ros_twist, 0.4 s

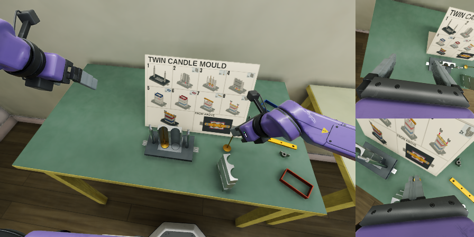R 453 -176 992, 40 29 -87, 58 -82 0, 3. L 459 298 1184, 52 -6 -85, -11 -99 0, 94. Base. Camera 124 4 1494, 59 4 -80, 6 -100 0

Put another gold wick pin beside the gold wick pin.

right_twist: {linear: {x: -0.071, y: 0.211, z: 0.043}, angular: {x: -0.01, y: 0.00, z: 0.08}}
right_gripper: {position: 0.000}
left_twist: {linear: {x: 0.000, y: 0.000, z: 0.000}, angular: {x: 0.00, y: 0.00, z: 0.00}}
left_gripper: {position: 0.094}
cmd_vel: {linear: {x: 0.000, y: 0.000}, angular: {z: 0.000}}
